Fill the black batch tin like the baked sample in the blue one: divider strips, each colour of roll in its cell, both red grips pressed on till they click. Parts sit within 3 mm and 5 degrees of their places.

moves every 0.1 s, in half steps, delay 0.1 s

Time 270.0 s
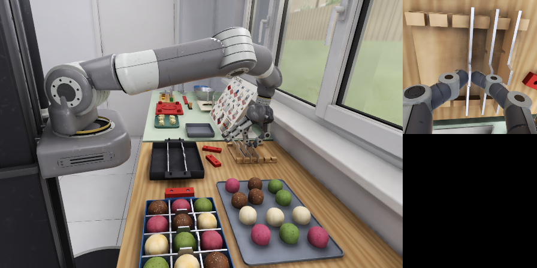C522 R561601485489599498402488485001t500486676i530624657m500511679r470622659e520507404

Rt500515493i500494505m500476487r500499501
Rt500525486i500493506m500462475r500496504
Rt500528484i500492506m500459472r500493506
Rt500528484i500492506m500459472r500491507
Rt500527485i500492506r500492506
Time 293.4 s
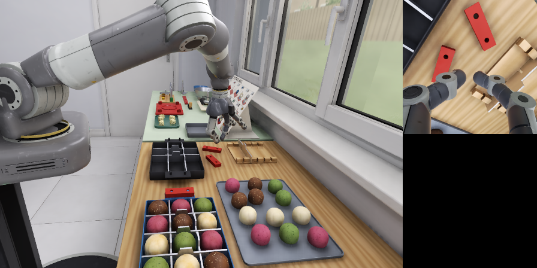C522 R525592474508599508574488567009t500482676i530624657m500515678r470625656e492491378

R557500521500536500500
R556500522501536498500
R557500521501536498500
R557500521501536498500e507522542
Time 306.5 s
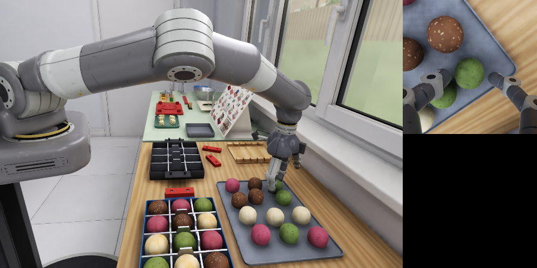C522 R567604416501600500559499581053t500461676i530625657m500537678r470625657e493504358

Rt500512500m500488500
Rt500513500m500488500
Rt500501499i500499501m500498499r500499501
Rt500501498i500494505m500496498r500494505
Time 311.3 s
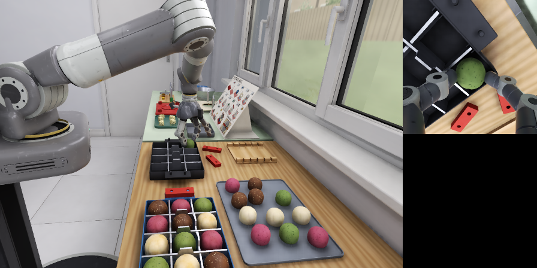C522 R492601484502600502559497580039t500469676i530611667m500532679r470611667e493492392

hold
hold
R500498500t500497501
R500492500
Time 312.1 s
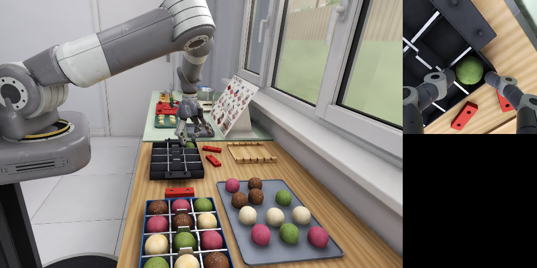C522 R492600484502600503560497580043t500466676i530615665m500532679r470615665e492491392

R501496498i500507494r500507494
R504476495e498492487
R513456485500498500500t500496500i500503497m500504500e493482473
R533462459t500494500m500506500r500503497e491480454
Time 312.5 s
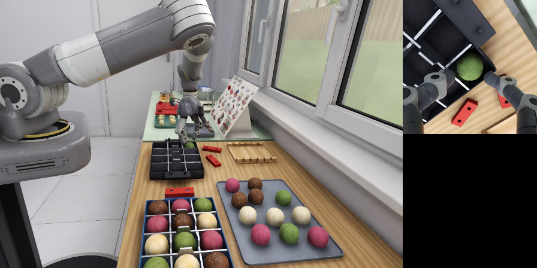C522 R493595483502600503559496581043t500466676i530620661m500532678r470620661e492489389

R554482435500498500500e492486435
R566494421499498502500i500503497e493494429
R567498419499498502500i500503497r500503497e493496431
R567500419500498500500i500503497m500501500r500506494e491498439
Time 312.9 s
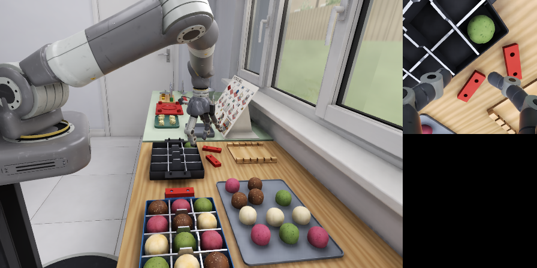C522 R504592469502600503558497582053t500461676i530618663m500537678r470618663e490487378

R567502419498496499500i500503497e488498440
R565500419r500507494e487500444
R565500419498498499500i500505496e488502449
R567500419498498499500r500503497e488502455
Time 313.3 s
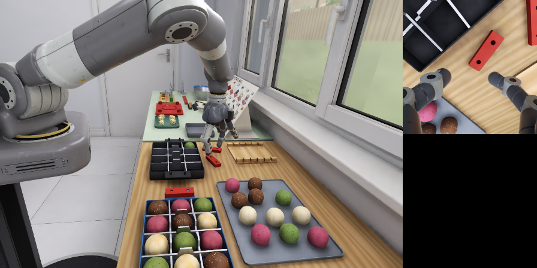C522 R519592451502600503556497583054t500461676i530616665m500537678r470621661e488487364

R567500419498498501500r500503497e487504457
R567502419499496502500i500505496e489506459
R567500419i500504496r500503497e490506464
R567500419498498499500r500505496e490508468
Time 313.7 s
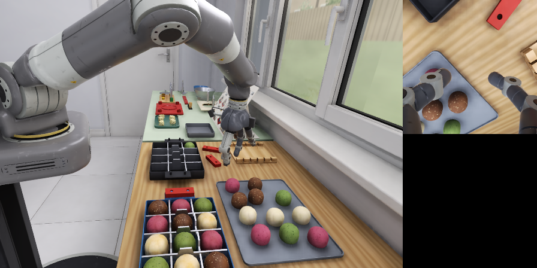C522 R534592433500600503554497584054t500461676i530621660m500537678r470621660e485488354

R565500419i500504496e492510471
R565500419498498499500e495510476
R568500418498496499500r500501499e495512480
R567502419e499516483
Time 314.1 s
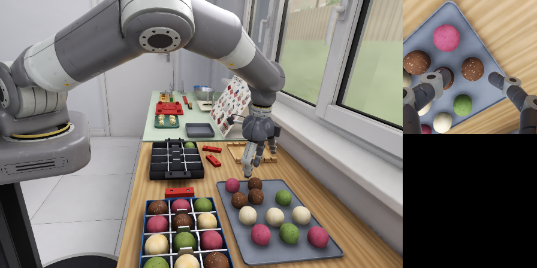C522 R548592415500600502552498585054t500461676i530621660m500537678r470625657e484491347

R566500421498498499500e501516488
R565500419e503518490
R565500419498498499500e506522493
R567500419498496499500i500505496
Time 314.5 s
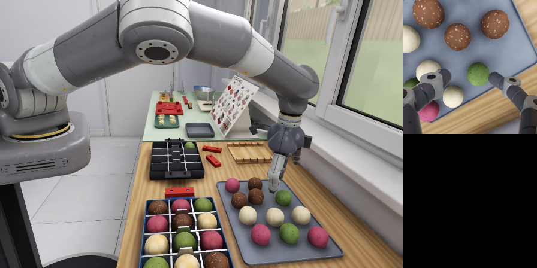C522 R565592395500600502550499587054t500461676i530621660m500537678r470625657e484496344

R563504425
R547514445i500503497
R530522463
R513516483499498498500
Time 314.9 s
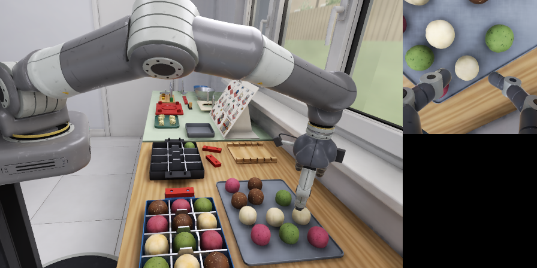C522 R575595383499600501549499587054t500461676i530625657m500537678r470625657e487500345

hold
hold
hold
R502516501
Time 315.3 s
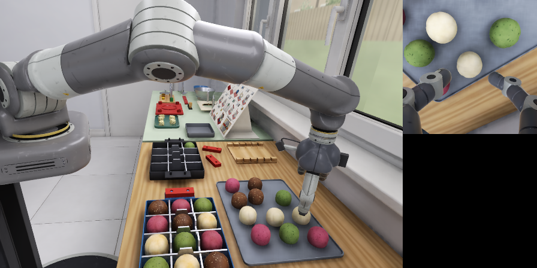C522 R576596382500600501548499588054t500461676i530625657m500537678r470625657e487502345

R501534502500502500500e505522497
R499540502e506526495
R498534499e507520498
R498518499e502510499
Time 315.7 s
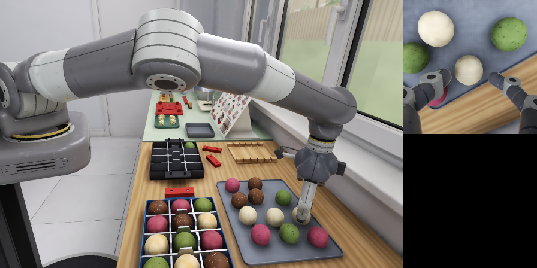C522 R576603382500600501549499587054t500461676i530625657m500537678r470625657e488505345

hold
R499500502
Rt500505500m500496500
R500500500t500512500m500488500
Rt500512500m500488500
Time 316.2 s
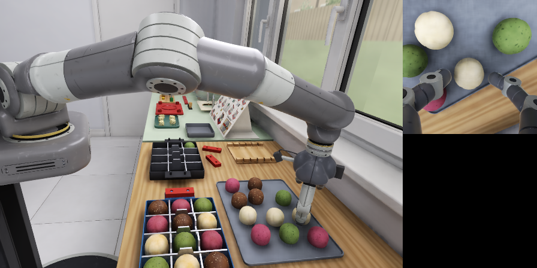C522 R576604382500600501549499587053t500461676i530625657m500537678r470625657e489507344

Rt500513500m500488500
Rt500501499i500499501m500498499r500499501
Rt500501498i500494505m500496498r500495504
Ri500493506r500494505
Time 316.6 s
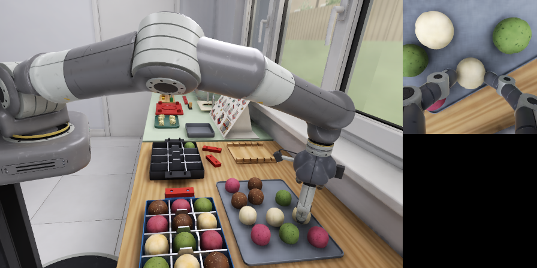C522 R576604382500600501549499587037t500470677i530625657m500530679r470625657e488507344

Rt500505499i500493506m500493498r500493505
Ri500492506r500493506
Rm500494499r500493505
hold
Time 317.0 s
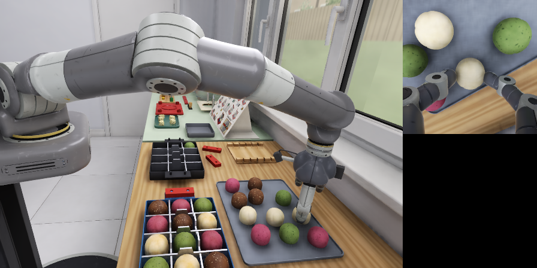C522 R576604382500600501549499587037t500469676i530617663m500529678r470617663e489507344

R500496500i500497502r500499501
R500476500i500497502r500498501
R499450502
R496432505t500504499r500500499
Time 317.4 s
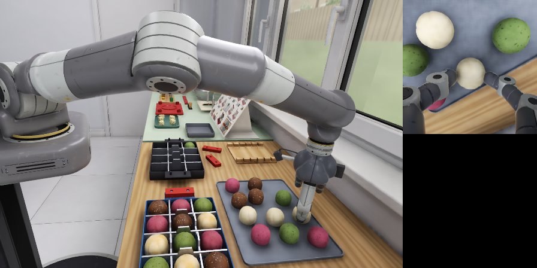C522 R576602382500600501549499587037t500469676i530612667m500530678r470613666e488505344

R488432513r500499500e485462500
R465452536500502500500e483464493
R441476560e483464493
R431492574500504500500e483466495
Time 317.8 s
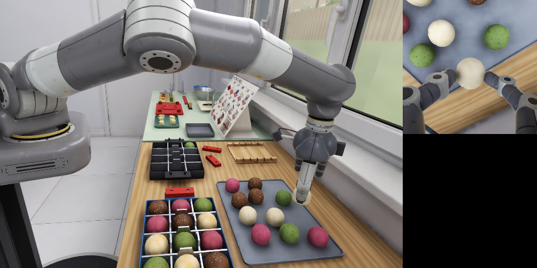C522 R572589386501600501549499587037t500469676i530611668m500530678r470611667e485497344

R430498578e486472498
R428500575502504501500e489476501
R428498577e492480506
R426498576501502502500e495482509
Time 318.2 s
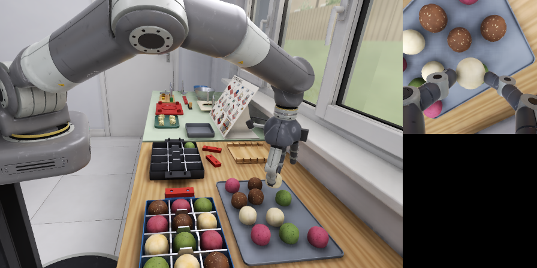C522 R557588402501600501552498586037t500469676i530611668m500530678r470610667e481490343

R428500577501502502500e498484514
R428500575502504501500e499484516
R428500577e503486520
R428498577502502501500e505488524
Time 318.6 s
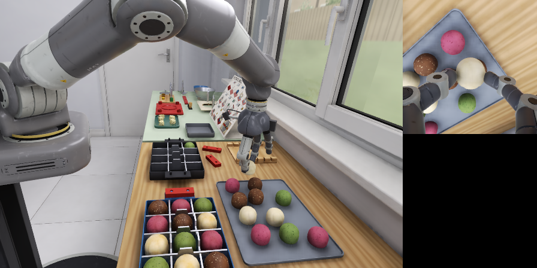C522 R541588419501600501554498584037t500469676i530611668m500530678r470610667e481486346

R428500577502504501500e506490529
R428500577e510492532
R428498577502502501500e510494536
R428498577502502501500e511494541
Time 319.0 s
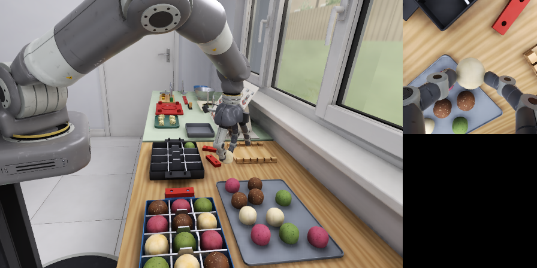C522 R523588438502600502556497583037t500469676i530611668m500530678r470610667e483483355

R428500577502504501500e514496546
R428500577e515498550
R428500577502502501500e514500554
R428502575502504501500e513502556
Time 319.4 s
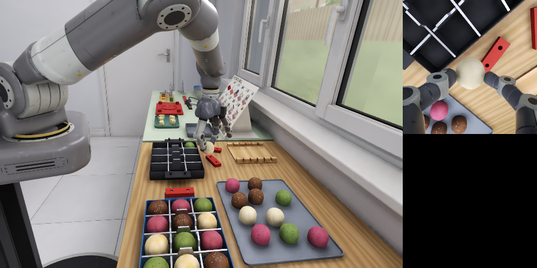C522 R509588453502600502558497582037t500469676i530611668m500530678r470610667e485482363

R432508568e514506558
R455524547e514514544
R476536524e515520527
R491526508
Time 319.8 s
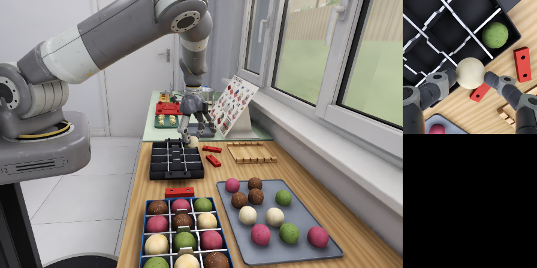C522 R495591467502600502559497580037t500469676i530611668m500530678r470610667e488483375

hold
hold
hold
R501508498500496500500
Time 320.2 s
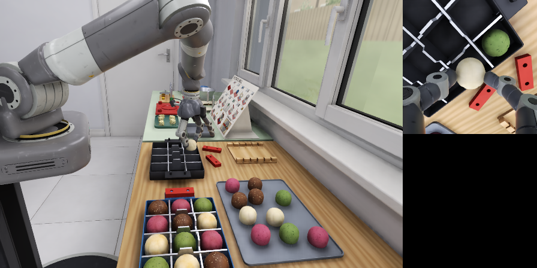C522 R494594468502600503559497580037t500469676i530611668m500530678r470610668e489485376

R501516498500492500500
R501520498500494500500
R501522498500496500500
R500522500
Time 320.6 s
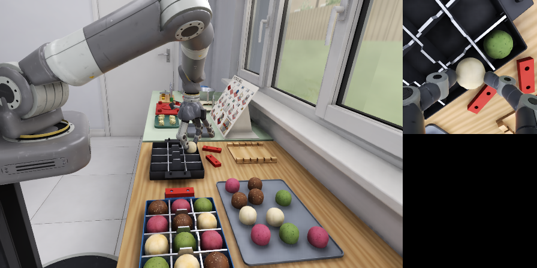C522 R494598468502600503556497583037t500469676i530611668m500530678r470610668e490487377

R500520500
R500512500
hold
R500504500
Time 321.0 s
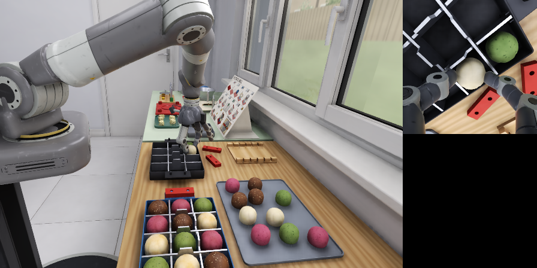C522 R494601468502600503555497583037t500470676i530611668m500530678r470610668e491488378

Rt500502500m500495499
Rt500501500m500498500
Rt500499500m500501500
Rt500498500m500502500
Rt500497500
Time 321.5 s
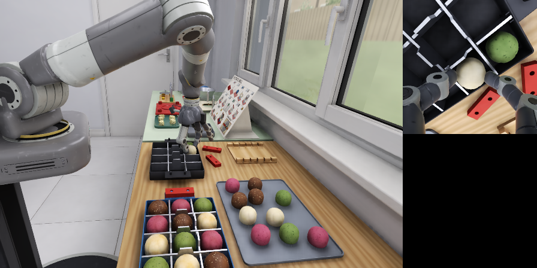C522 R494601468502600502555497583038t500470676i530611668m500531679r470610668e491488378

hold
hold
R500498500t500497501
R500492500
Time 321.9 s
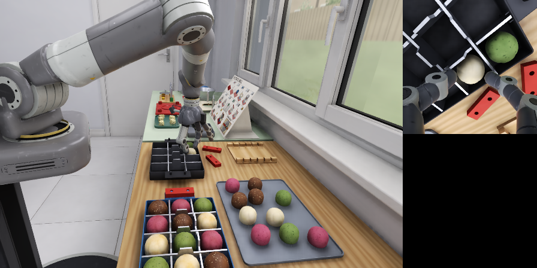C522 R494601468502600503555497583040t500469675i530611668m500532679r470610668e491488378

R501492498i500503498r500503498
Rt500499500i500508494r500509494
Ri500511492m500499500r500510493
Ri500510492m500499499r500509493
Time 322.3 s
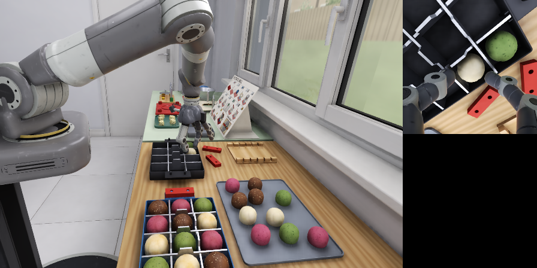C522 R495600468502600503555497583043t500466676i530613666m500532679r470613666e490487377

R500496500i500507495r500507495
R504474495e493492488
R511456482t500496500i500502498m500504500r500503498e487482473
R530464453t500494500m500506500r500501499e482480453
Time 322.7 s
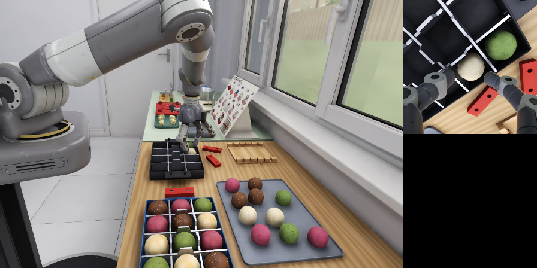C522 R495598468502600503555497583042t500466676i530624658m500531678r470624658e490486376

R550482427e482488439
R560496415498500501500e482496432
R563500412r500503497e481498436
R562500414e480498440
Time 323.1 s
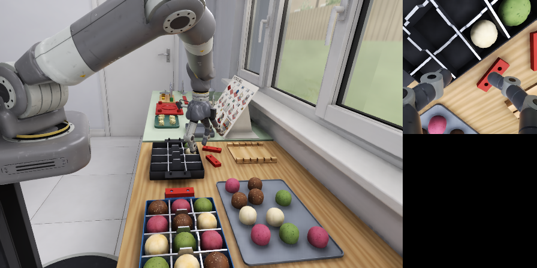C522 R504592454502600503555497583053t500461676i530624657m500537678r470622659e486483363

R561500411e479498444
R559502411498500501500e480502448
R560500413e480504453
R560500413e483504460
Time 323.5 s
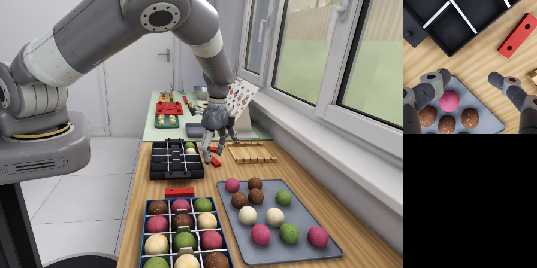C522 R518592434501600502555498583053t500460676i530624657m500537678r470622659e481483350

R557504417e485504466
R544514436e493510479
R528522460498500499500e501516488
R513516483
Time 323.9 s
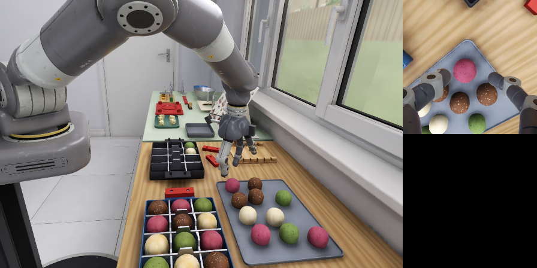C522 R530594417500600502555498583053t500460676i530624657m500537678r470622659e478485342

R504506495
hold
hold
R500516500
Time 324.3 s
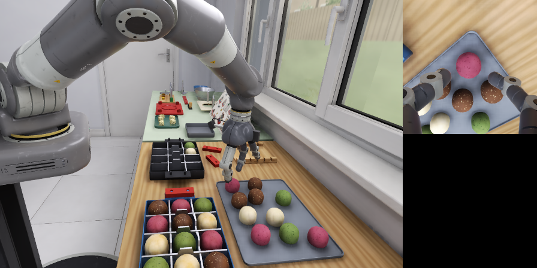C522 R531596415501600501555499583053t500460676i530624657m500537678r470622659e478486341

R500532500
R500540500499502502500
R501534498
R501520498
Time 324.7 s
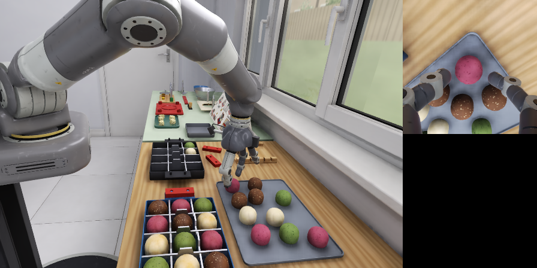C522 R532603415500600501556500583053t500460676i530624657m500537678r470623659e481490342

hold
hold
Rt500505500m500496500r500502498
Rt500512500m500488500
Rt500513500m500488500
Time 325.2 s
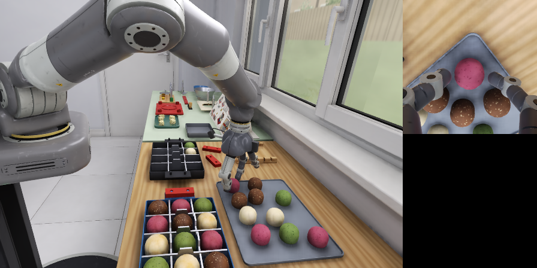C522 R532604414500600501556500583053t500461676i530624657m500537678r470622659e481490342

Rt500513500m500488500
Rt500501499i500499501m500498499
Rt500501498i500496504m500496498r500499500
Ri500494505r500498502
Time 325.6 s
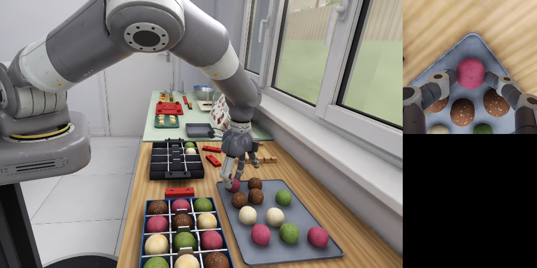C522 R532604414500600501556500583037t500470677i530624657m500530679r470622660e481490342

Rt500504499i500492506m500493498r500498502
Rt500505499i500493506r500499500
Ri500493505m500494499
hold
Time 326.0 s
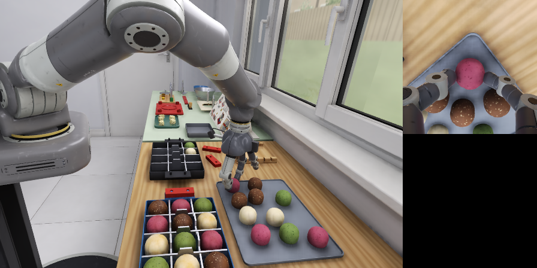C522 R532604414500600501556500583037t500468676i530617663m500529678r470617663e481490342

R500496500i500498501r500494504
R500474500i500499501e492488498
R498448501e484474497
R492432506e479464500
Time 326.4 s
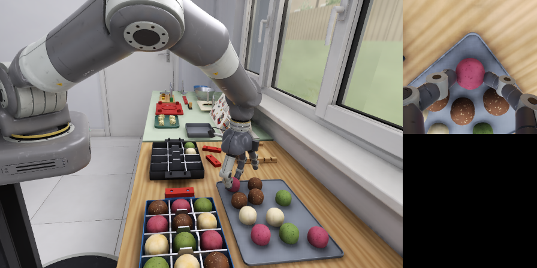C522 R532600415500600501556499583037t500469676i530612667m500529678r470612667e479487342

R485432516e480462505
R463454541500502500500e490472514
R439480566e501482525
R429494579500502500500e509486534
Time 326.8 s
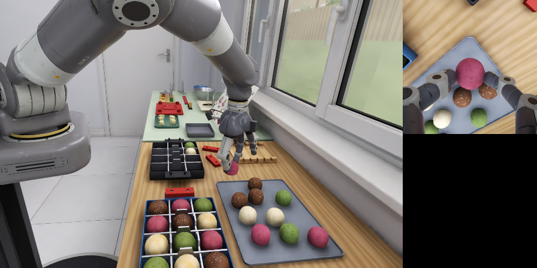C522 R527589419500600501556499583037t500469676i530611668m500529678r470611667e476482343

R428498583501502498500e514490537
R427500581502502499500
R427500581502504501500
R427502579502504501500e519498549
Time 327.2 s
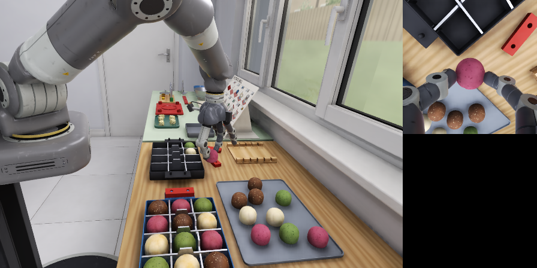C522 R512588437502600501558498582037t500469676i530611668m500529678r470611667e479479351

R432508576e522506548
R452524551502500501500
R476536526
R491526510
